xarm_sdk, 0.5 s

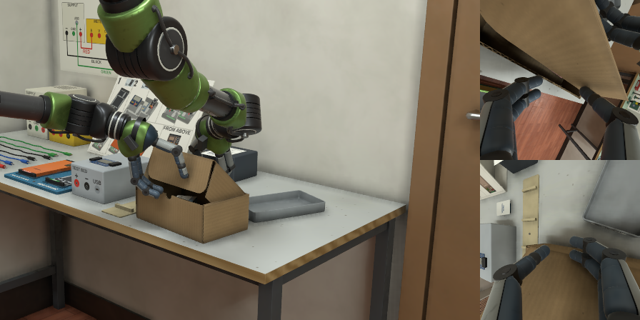R 658 9 108, 36 41 -84, 12 -91 -39, 29, tips 0 -24 145, 12 23 147, -12 21 146. L 510 -6 114, 37 -47 -80, 36 -72 59, 57, tips 0 39 145, 12 -34 146, -12 -37 146. Base. Camera -443 -980 494, 75 61 -24, 64 -77 3
right.set_servo_cartesian([658.3, 9.1, 107.9, -155.1, -22.1, -2.4])
right.set_gripper_position(197)
right.move_thumb(0.0, -24.2, 145.5)
right.move_index(11.5, 22.9, 146.6)
right.move_middle(-11.5, 21.5, 146.3)
left.set_servo_cartesian([510.3, -6.3, 113.8, 143.8, -5.5, 30.8])
left.set_gripper_position(383)
left.move_thumb(0.0, 38.6, 145.0)
left.move_index(11.5, -34.0, 145.9)
left.move_middle(-11.5, -36.7, 146.5)
base.move(0.0, 0.0, 0.0)

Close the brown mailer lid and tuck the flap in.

right.set_servo_cartesian([655.8, 9.5, 102.6, -154.9, -21.8, -2.5])
right.set_gripper_position(235)
right.move_thumb(0.0, -24.3, 145.4)
right.move_index(11.5, 23.1, 146.5)
right.move_middle(-11.5, 32.8, 149.2)
left.set_servo_cartesian([505.2, -8.0, 100.1, 144.1, -3.9, 38.8])
left.set_gripper_position(386)
left.move_thumb(0.0, 37.6, 145.7)
left.move_index(11.5, -38.0, 146.9)
left.move_middle(-11.5, -37.1, 146.4)
base.move(-0.1, -0.1, 0.0)
